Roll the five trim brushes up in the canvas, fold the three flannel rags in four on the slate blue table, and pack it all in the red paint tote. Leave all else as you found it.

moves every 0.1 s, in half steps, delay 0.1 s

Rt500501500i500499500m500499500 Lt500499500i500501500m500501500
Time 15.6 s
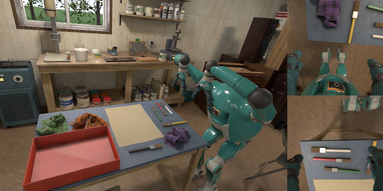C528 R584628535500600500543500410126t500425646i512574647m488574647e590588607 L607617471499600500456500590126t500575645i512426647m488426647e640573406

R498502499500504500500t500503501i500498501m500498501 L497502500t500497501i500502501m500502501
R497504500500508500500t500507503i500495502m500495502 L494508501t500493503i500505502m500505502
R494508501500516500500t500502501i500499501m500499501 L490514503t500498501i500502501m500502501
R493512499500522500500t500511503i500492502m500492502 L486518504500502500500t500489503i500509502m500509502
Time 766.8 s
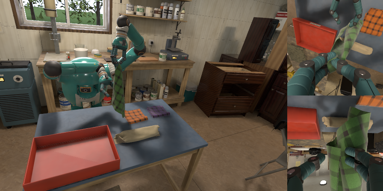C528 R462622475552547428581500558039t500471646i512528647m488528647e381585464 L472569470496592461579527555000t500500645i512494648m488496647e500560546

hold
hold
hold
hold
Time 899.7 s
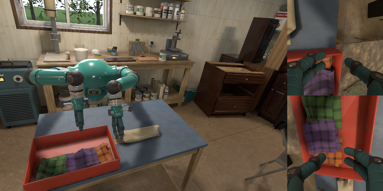C528 R439632404510597480458522588035t500473646i512526647m488526647e365592445 L488635400521588457538452421037t500528646i512473647m488473647e493599495

B500515500
B501510500
B501505500
hold
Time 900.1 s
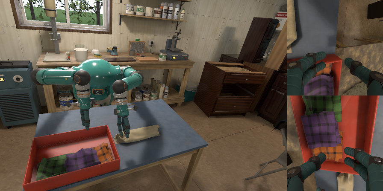C528 R444632406510597480458522588035t500473646i512526647m488526647e372592448 L494635402521588457538452421037t500528646i512473647m488473647e500599497

hold
hold
hold
hold
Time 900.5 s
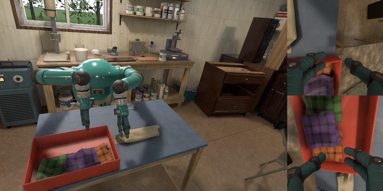C528 R444632406510597480458522588035t500473646i512526647m488526647e372592448 L493634402521588457538452421037t500528646i512473647m488473647e500599497

hold
R506500505t500499500i500501500m500501500 L505500509502500501500t500501500i500499500m500499500
R514502508502500501500t500496500i500504500m500504500 L511500519504500501500t500504500i500496500m500496500
R522502515503500502500 L520498529508500503500
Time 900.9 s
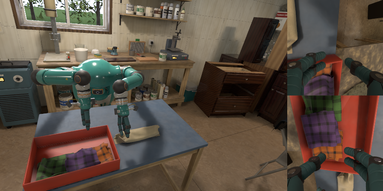C528 R445632407510597480458522588036t500473646i512526647m488526647e372592448 L494635403521588457538453421038t500528646i512473647m488473647e501599498

R528502517504500501500 L523498536509500505500t500503500
R529502518504500501500t500496500i500504500m500504500 L525498540509500505500t500503500i500497500m500496500
R529504518503500502500 L527500540509500505500t500504500i500496500m500496500
R529504518503500502500t500495500i500505500m500505500 L527500540509500505500t500504500i500495500m500496500
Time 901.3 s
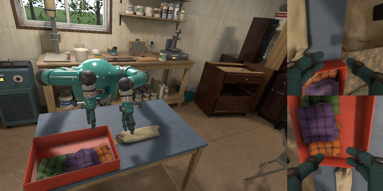C528 R450633410508598483458519589046t500468646i512531647m488531647e378592448 L499634411518591463540459418047t500533646i512469647m488468647e509598501

R529506518503500502500 L526500538509500505500t500503500m500497500
R528506517506500502500t500495500i500505500m500505500 L527500537509500505500t500504500i500496500m500496500
R528506517 L527500537509500505500t500504500i500497500m500496500
R528506517504498501500t500495500i500505500m500505500 L530500536509500505500t500505500i500495500m500495500
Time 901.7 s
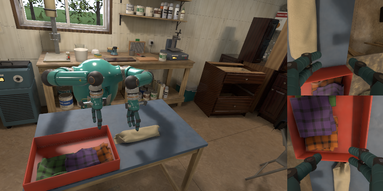C528 R456634414507599486458515589055t500463646i512536647m488536647e384593449 L505635420515594469541466416056t500537646i512464647m488464647e517598506

R528506517503498502500 L530500536509500505500
R528506517505500504500t500495500i500505500m500505500 L531500535512500504500t500505500i500495500m500495500
R526506515 L531500532511500506500
R526508515504500501500t500495500i500505500m500505500e528494510 L531502532509500505500t500504500i500495500m500495500
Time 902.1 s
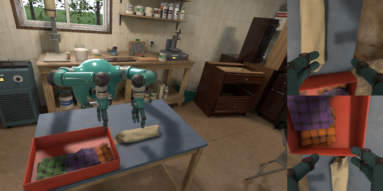C528 R462636418505599489457512589065t500458646i512540647m488541647e391593451 L511635428512596476542473413066t500542646i512459647m488459647e523598510

R527508514504500501500i500504500e530496511 L531502532508500503500t500504500m500496500
R527508514504500501500t500496500i500505500m500505500 L532504530508500503500t500504500i500496500m500496500
R526508513t500496500i500504500m500504500 L532506530509500505500t500504500i500496500m500496500
R526508513503500502500t500496500i500504500m500504500 L532508530510500503500t500504500i500496500m500496500
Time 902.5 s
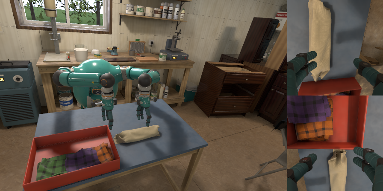C528 R468637421504600492457509590075t500453646i512546647m488545647e397593453 L517636435509598481543480412075t500547646i512455647m488455647e529598515

R524510514503500502500t500496500i500504500m500504500 L532510530509500502500t500504500i500496500m500496500
R526510515504500501500t500496500i500504500m500504500 L533512529508500503500t500504500i500496500m500496500
R526512513i500504500m500504500 L535514530509500505500t500503500i500496500m500496500
R524512511503500502500t500496500i500504500m500504500 L533516529509500505500t500504500i500496500m500496500
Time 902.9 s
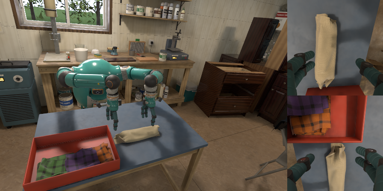C528 R474639424503600495457506590084t500449646i512550647m488550647e404595455 L524638442506599488543486411084t500551646i512450647m488450647e533599519

R524512511503500502500 L533518529508500503500m500497500
R526512513503500502500t500496500i500504500m500504500 L535518527508500503500t500504500i500496500m500496500
R526512513 L536518529509500505500
R524514511503500500500t500496500i500504500m500504500 L537520527509500505500t500504500i500495500m500496500
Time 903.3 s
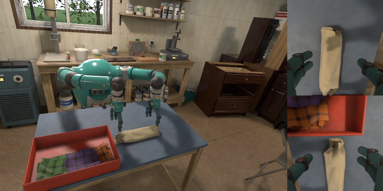C528 R479642427501600497457503590092t500445646i512554647m488554647e411597459 L532642448503600494543493410092t500555646i512446647m488446647e537601523

R523514510504500501500 L536520526508500503500m500497500
R518512509t500497500i500503500m500504500 L528516520506500502500t500503500m500496500
R512506507502500501500 L522512515506500502500t500502500
R506502502 L509506507
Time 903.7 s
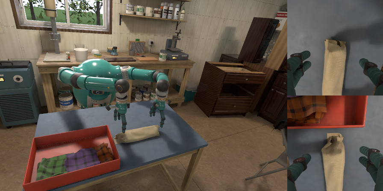C528 R483645429500600499457501590099t500441646i512558647m488558647e417599462 L538646453500600499543499410100t500559646i512442647m488442647e540603526

hold
R500500500 L500500500
hold
R500502500
R498508499 L498506499
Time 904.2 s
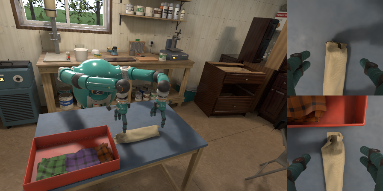C528 R484645430500600500457500590101t500441646i512558647m488559647e418599463 L539646454500600500543500410101t500560646i512442647m488441647e540604526

R497514498m500500499 L500514497m500501500
R495522496 L500524497
R495530496 L501530498
R495532496 L500532500
